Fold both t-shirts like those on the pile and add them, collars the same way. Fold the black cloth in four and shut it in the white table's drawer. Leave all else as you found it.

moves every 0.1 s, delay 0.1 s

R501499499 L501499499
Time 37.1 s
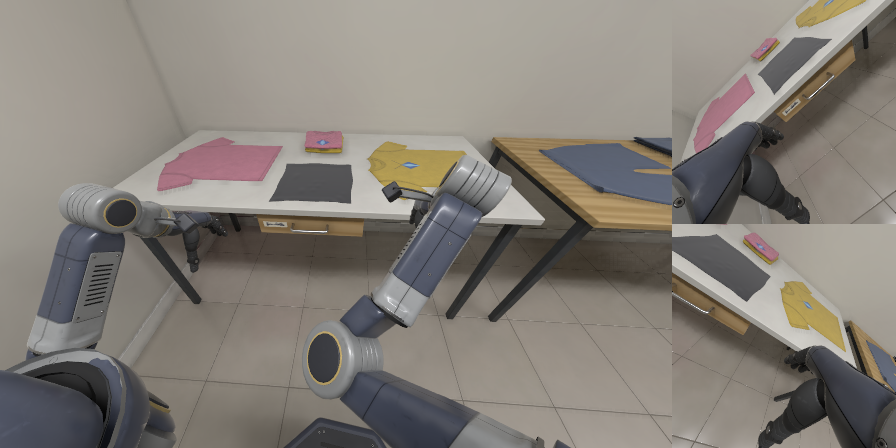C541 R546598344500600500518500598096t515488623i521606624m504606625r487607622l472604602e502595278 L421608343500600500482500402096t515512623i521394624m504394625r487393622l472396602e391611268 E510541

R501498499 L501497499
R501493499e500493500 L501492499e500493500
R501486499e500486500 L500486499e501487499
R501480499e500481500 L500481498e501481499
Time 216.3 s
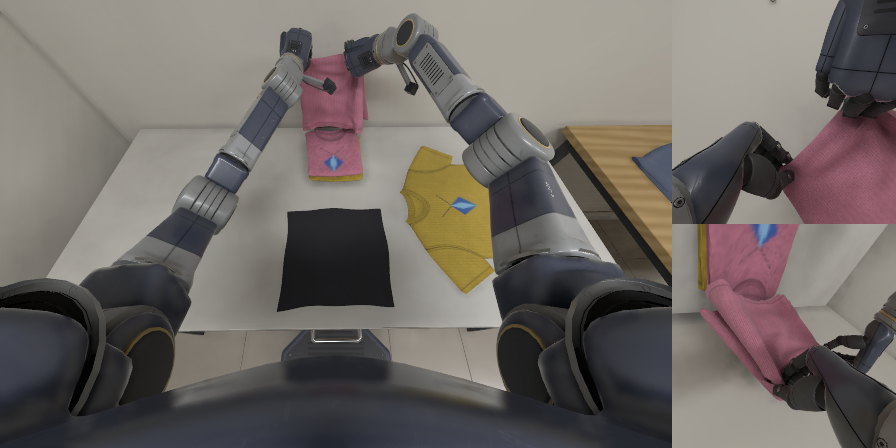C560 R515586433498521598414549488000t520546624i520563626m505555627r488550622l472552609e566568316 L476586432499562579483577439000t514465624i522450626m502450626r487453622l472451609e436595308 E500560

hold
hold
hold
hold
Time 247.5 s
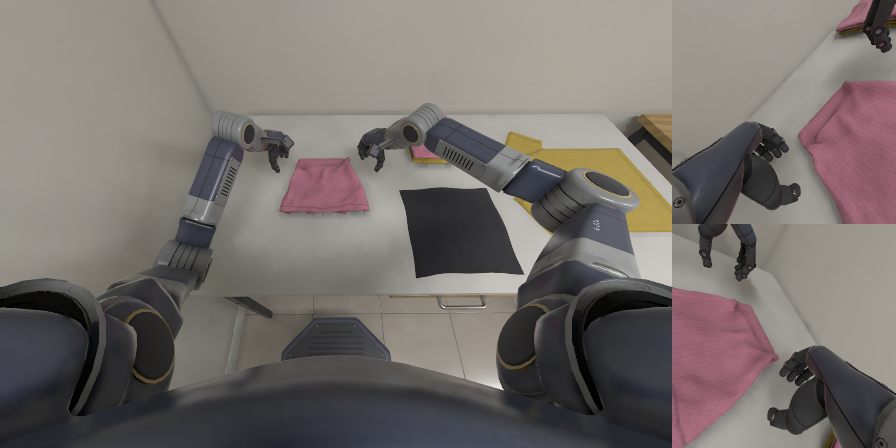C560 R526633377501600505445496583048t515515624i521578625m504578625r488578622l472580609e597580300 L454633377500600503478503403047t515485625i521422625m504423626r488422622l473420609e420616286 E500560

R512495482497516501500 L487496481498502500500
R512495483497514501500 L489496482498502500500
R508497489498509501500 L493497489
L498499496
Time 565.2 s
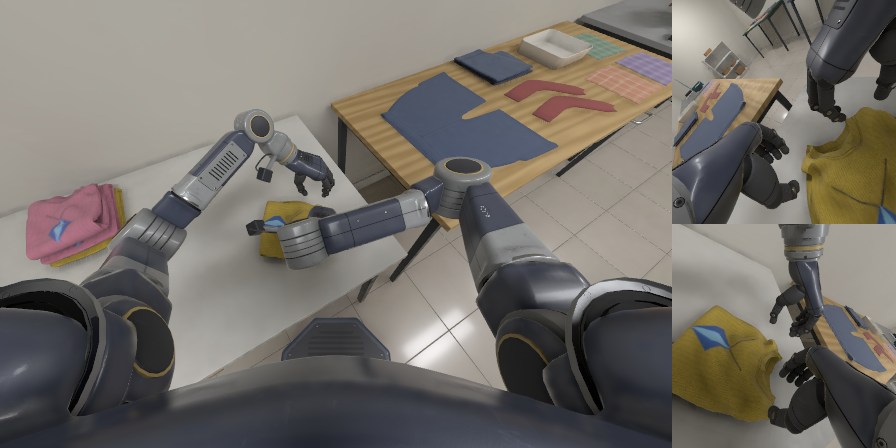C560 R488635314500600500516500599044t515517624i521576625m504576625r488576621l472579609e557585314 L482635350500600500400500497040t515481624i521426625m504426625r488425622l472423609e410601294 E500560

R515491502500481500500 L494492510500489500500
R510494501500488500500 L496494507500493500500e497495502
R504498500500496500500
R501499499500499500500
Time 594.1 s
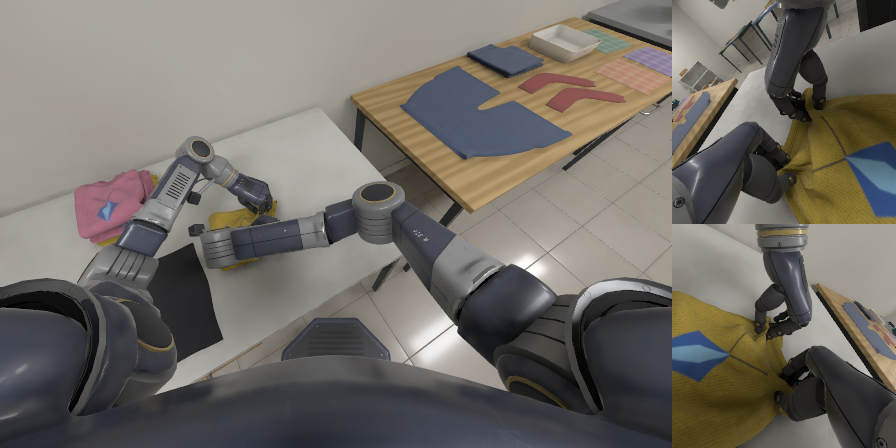C560 R450654319500600501529500596007t515539623i522561626m505562625r487556622l472557609e519592304 L439654344499600501402499519002t515470624i521452625m503452625r488453622l473451610e398607278 E500560

R501504499l501499500
Rm500490496
R502505499
L500504498
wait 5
R501498498499500501500 L499497498498499500500
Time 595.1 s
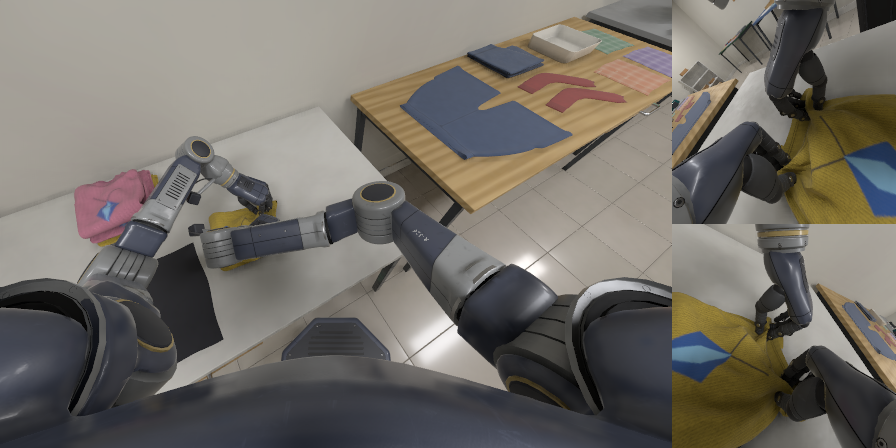C560 R450654319500600501529500596007t514539623i519561626m504561625r487555622l473556609e519592304 L439654344500600501402499519002t516469624i521452625m503452626r488453622l473451610e399607278 E500560

R501491498498500502500 L498490498498499501500
R500488499498500502500 L499487499498499502500
R500487499498499503500 L499486499499499503500
R501487498499499503500t505531485 L499486498499499503500
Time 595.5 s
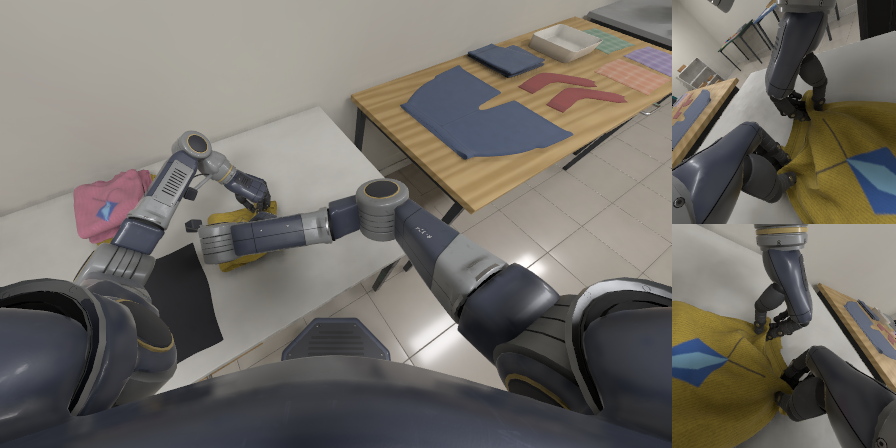C560 R450650319497600498528502596007t514539623i518560626m504560625r487556622l473556609e520591304 L439650342498600498402498518002t516469624i521452625m503452626r488453622l473451610e398606278 E500560

R501487498499499503500 L499486498499499503500
R500487499499499503500i501478491 L499487499499499503500
R499486499499499503500t505531484r501498499 L498487499499499503500
R498485498498499503500 L497485498498498503500
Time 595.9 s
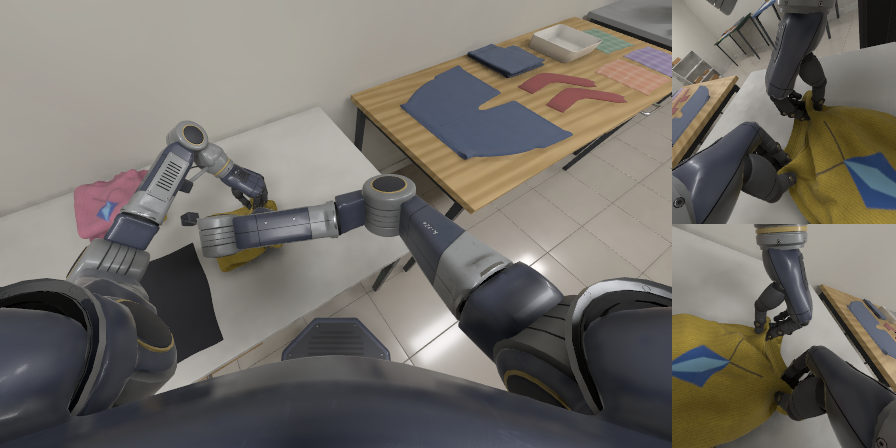C560 R449643318492600496526506596007t514539623i516560626m504560624r487556622l473556609e523589307 L437643342493600496402493516002t516469624i521452625m503452626r488453622l473451610e397602280 E500560

R497484497498499504500e504493505 L496483497498498504500
R497483497498498505500 L495483496498498505500
R497483497497498505500 L494483496498498505500e494488504
R497483498497498504500 L494483497498498505500e494486505
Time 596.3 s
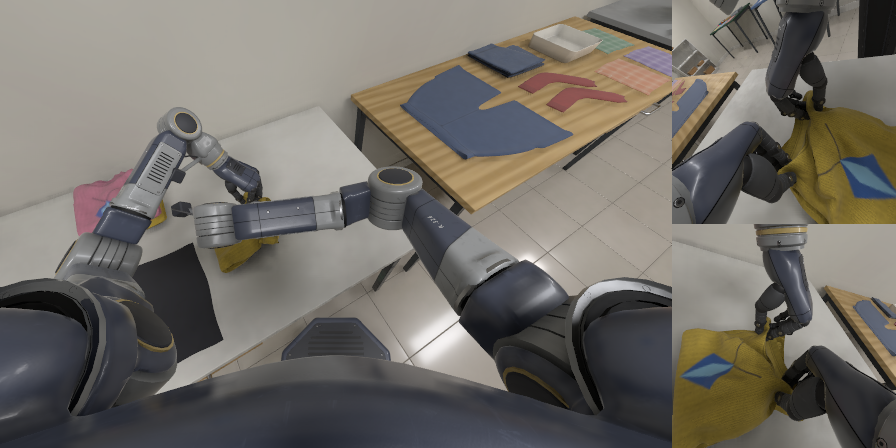C560 R447637318486599493523510597007t514539623i515560625m504560624r488555622l473556609e525587308 L435637341487599493402488513002t516469624i521452625m503452626r488453622l473451610e395600281 E500560

R497483498498498504500 L495483497498498505500
R497483497498498505500 L495482496497498505500
R497484497498498505500 L495483497497498504500e495485505
R498490498 L497490498499498502500e495488503
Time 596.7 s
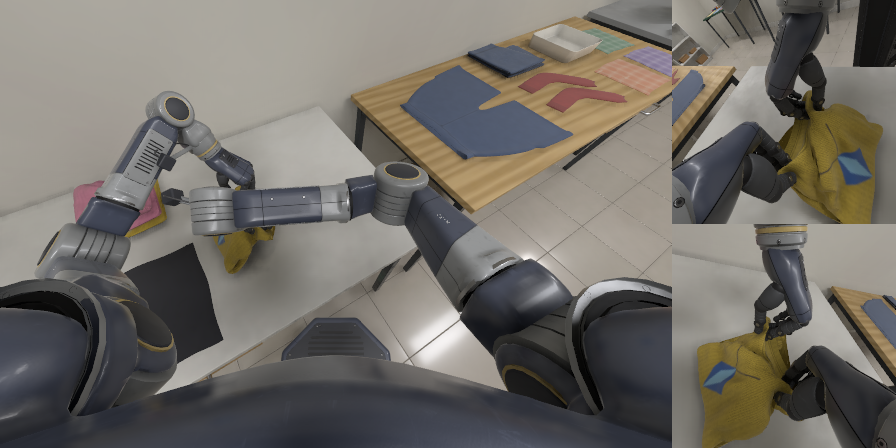C560 R445629317480597489519515597007t514539623i515560625m504560624r488555622l473556609e526585310 L432629340481597489402482511002t515469624i521452625m503452626r488453622l473451610e393594282 E500560

R500496498499499501500 L499497499500499501500
hold
hold
hold
hold
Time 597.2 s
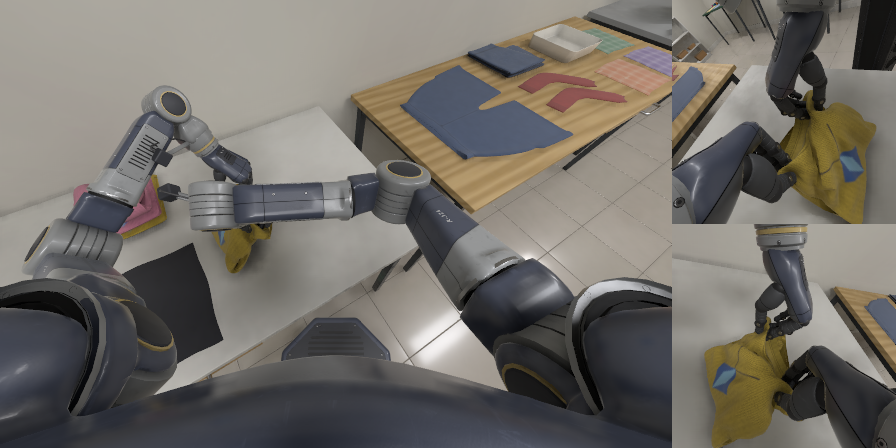C560 R444628316479597488518516597007t514539623i516560625m504560624r488555622l473556609e527585310 L432628339480597488402481510002t515469624i521452625m503452626r488453622l473451610e391592283 E500560

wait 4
R501498499 L501498499
R502490500501498498500 L500489499501498499500
R503481501503496496500 L499480500503496497500e493490497
R502477501503495496500 L498477500503495497500e489484496
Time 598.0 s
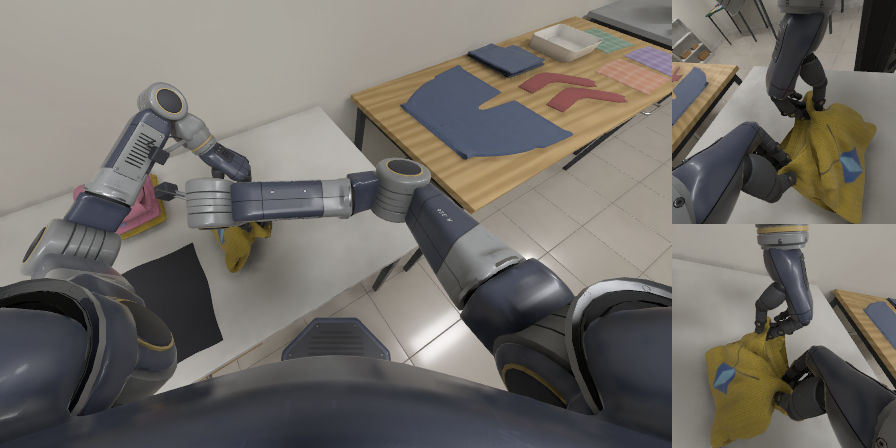C560 R445625317481598489516514598007t514539623i516560626m504560624r488555622l473556609e527584310 L431625339481598488402482508002t515469624i521452625m503452626r488453622l473451610e391591283 E500560

R502477501503495496500 L499477499503495496500e491487496
R503476502503496495500 L499476500503496496500
R503476502502496495500 L499476500503496496500
R503477501502496496500e496483502 L499477500503496496500
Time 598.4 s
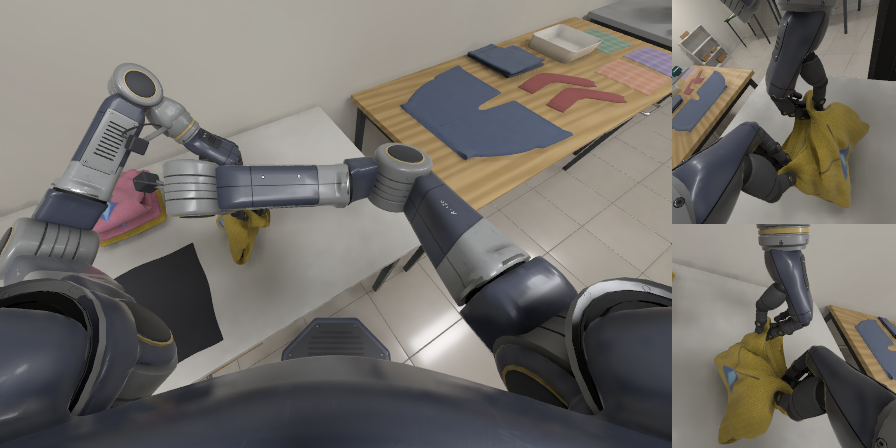C560 R446614319490599493509508599007t515539623i516560626m504560624r488555622l473556609e524575312 L431614340489599492401489499002t515469624i521452625m503452626r488453622l473451610e387586280 E500560

R504478502503496496500e500483503 L500478500503495496500
R510482506503494497500 L505482502503494497500
R516486509502493497500 L510486505502492497500
R519488511502493498500 L513488506502492497500
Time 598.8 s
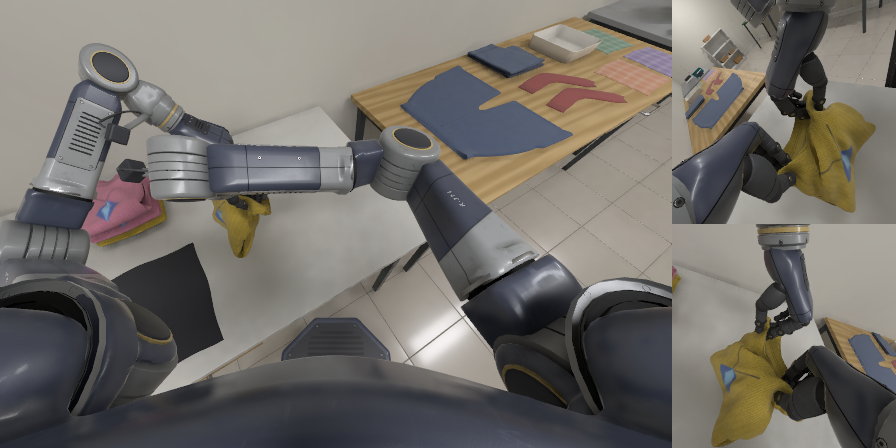C560 R449607321495600496502504600006t515539623i516561626m504560624r488555622l473556609e525570313 L432606341494600496401494491002t515469624i521452625m503452626r488453622l473451610e386585279 E500560

R519489511502492498500 L513489507502492498500
R518490511502492497500r500498500 L512489506502491498500
R518489511502492497500 L512489505503491498500
R518488511502492498500e521491505 L512489505503492498500
